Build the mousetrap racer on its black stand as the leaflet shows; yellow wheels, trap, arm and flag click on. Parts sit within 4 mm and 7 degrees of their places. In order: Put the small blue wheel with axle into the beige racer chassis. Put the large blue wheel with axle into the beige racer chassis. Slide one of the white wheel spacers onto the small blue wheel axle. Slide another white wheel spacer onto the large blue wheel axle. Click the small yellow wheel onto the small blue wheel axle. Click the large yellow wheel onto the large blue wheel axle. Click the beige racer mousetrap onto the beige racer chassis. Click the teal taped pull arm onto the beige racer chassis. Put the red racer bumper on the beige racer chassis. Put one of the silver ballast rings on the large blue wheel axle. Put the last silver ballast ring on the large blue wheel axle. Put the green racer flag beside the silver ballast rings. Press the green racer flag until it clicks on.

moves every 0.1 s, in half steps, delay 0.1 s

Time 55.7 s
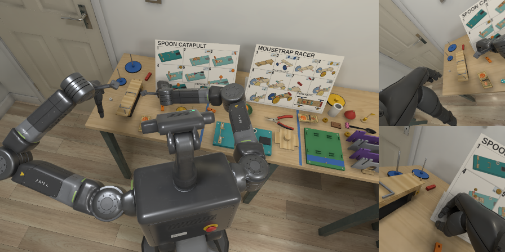C556 R465748464479595525499475597000t515536624i516558625m507543575r490540566l478539559e550688407 L420683395500600500522500403096t515512623i521394624m504394625r487393622l472396602e370668325

R505498512
R505498512
R507498511e500496500
R505498509i499502501e497494500
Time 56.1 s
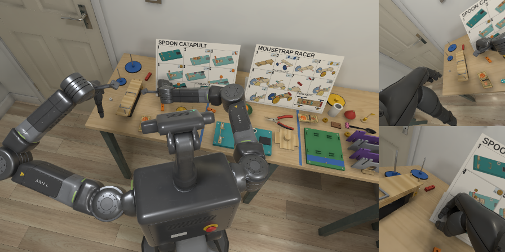C556 R465748467479595525499475597000t515536624i516556625m507543575r490540566l478539559e549689407 L420683395500600500522500403096t515512623i521394624m504394625r487393622l472396602e370668325

R505498512
R505498512
R505500512
R504500511i499503501
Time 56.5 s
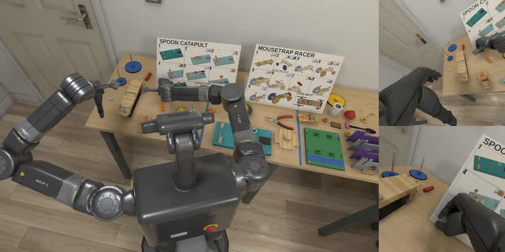C556 R466748469479595525499474597000t515536624i516556625m507543575r490540566l478539559e549688407 L420683395500600500522500403096t515512623i521394624m504394625r487393622l472396602e370668325

R505500512
R505500512i499504501
R505498512
R505498512
